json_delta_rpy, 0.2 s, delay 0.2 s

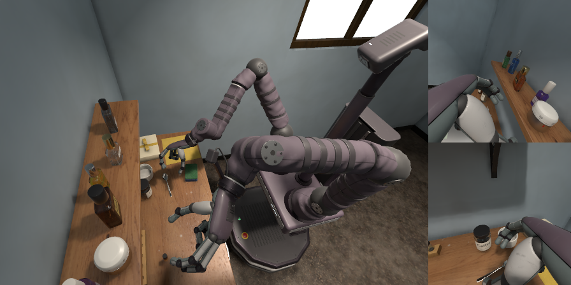R 644 -123 151, 31 48 -82, 84 -54 0, 64, tips 15 2 140, 23 81 141, 6 82 141, -9 32 70, -22 32 63. L 656 282 468, 82 0 -57, 0 -100 0, 72, tips 15 1 140, 24 -86 141, 6 -86 140, -9 -32 70, -22 -32 63. Camera 642 430 941, -22 -63 -74, -97 25 7

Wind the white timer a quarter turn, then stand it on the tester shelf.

{"right": {"position": {"x": 0.0, "y": 0.3, "z": 0.0}}, "left": {"position": {"x": -1.0, "y": 0.0, "z": 0.2}}}
